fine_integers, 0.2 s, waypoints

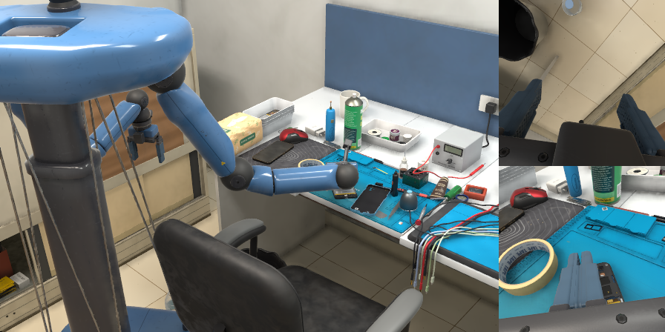R 421 -652 794, 91 15 -38, 16 -99 0, 3. L 457 20 770, 2 -3 -100, 13 99 -3, 94. Base. Camera -1325 -737 1774, 85 19 -49, 19 -98 -4
42087,-65221,79358,-25299,-2009,-16991,277,45747,1987,77009,2000,31085,-460,9400,0,0,0

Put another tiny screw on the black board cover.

42593,-62660,78962,-25091,-2489,-16846,603,45753,1973,77004,1999,31082,-464,9400,11,-24,-2
